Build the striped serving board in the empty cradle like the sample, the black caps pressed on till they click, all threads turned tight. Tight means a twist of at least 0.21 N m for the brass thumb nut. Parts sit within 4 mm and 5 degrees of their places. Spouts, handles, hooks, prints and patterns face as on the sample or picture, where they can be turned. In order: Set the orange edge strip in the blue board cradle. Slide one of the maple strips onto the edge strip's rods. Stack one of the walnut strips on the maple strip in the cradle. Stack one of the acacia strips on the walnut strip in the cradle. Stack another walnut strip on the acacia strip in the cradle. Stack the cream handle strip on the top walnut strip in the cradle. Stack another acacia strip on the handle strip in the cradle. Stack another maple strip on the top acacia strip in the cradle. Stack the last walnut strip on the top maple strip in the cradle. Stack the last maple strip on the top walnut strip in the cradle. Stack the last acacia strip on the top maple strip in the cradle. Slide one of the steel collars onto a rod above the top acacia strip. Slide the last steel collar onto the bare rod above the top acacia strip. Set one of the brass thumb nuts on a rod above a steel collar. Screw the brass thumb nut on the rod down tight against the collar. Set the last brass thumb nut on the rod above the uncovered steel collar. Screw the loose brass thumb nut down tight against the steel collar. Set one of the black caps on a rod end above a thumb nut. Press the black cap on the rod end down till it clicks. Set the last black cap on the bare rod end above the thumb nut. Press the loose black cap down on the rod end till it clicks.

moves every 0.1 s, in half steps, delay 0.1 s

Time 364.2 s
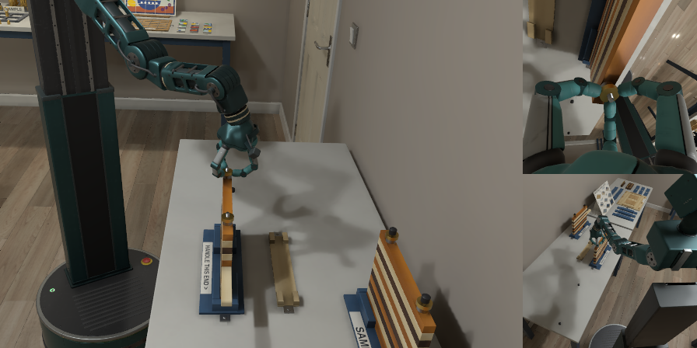C530 R483662526475597501403475505024t500477636i519511637m487508635e429604568

Rt500498499i501501499m499501499
R500502498t500495500i505503499m493504500
Rt500495501m491505501
Rt500497501i503502500m491505502
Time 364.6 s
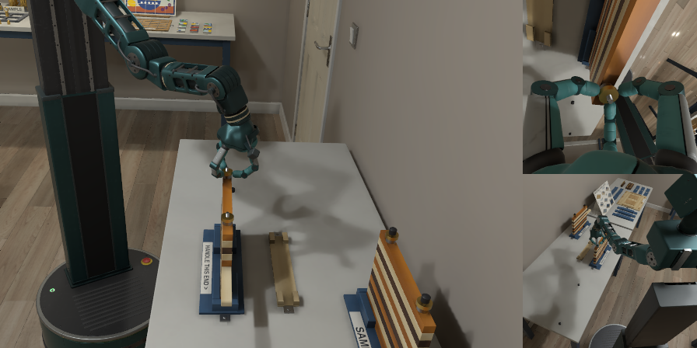C530 R483662526475597501403475506029t500474635i520512637m484509634e429604568

Rt500501500m496502501
Rt500502500
hold
R500494500m500500501
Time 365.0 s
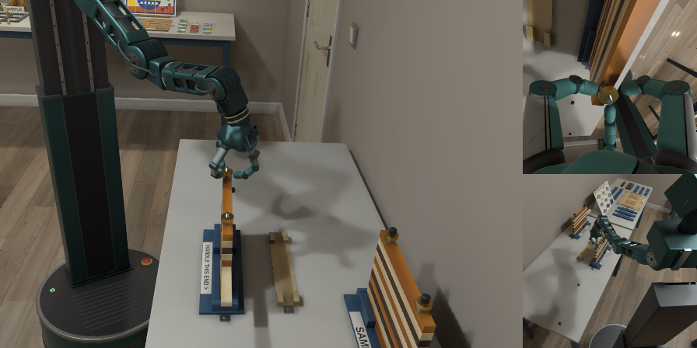C530 R483662526475597501403475506038t500473636i523514636m476514636e429604568

R500480500
R500466502
R499454506
R497454514502498500500
